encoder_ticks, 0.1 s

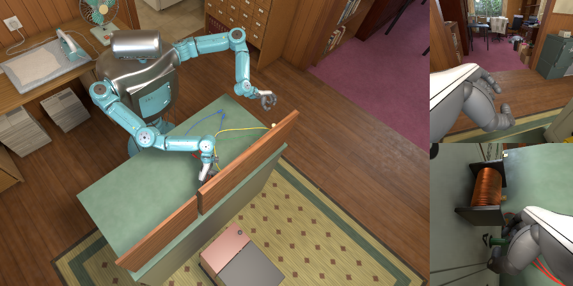R joints 85 -4 -56 47 18 -93 165, 739 -83 105, 73 20 -66, -21 -85 -49, 15, tips 18 26 107, 17 68 108, 6 43 75. L joints 125 58 -125 106 -139 83 -15, 624 442 160, 70 6 -71, 7 -100 -1, 14, tips 17 -26 107, 17 -68 108, 6 -43 75. Torso joints 202. Base. Camera 1050 -445 1294, -35 37 -86, 68 74 4
3013,1999,1409,2578,2254,993,3921,15,18,26,107,17,68,108,6,43,75,3468,2713,630,3252,466,2997,1883,14,17,-26,107,17,-68,108,6,-43,75,202,0,0,2048

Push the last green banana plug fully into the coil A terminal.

3011,2047,1371,2681,2296,949,3942,15,18,25,106,17,68,107,6,44,78,3469,2714,630,3254,465,2998,1883,15,17,-26,107,17,-68,108,6,-44,74,202,0,0,2048
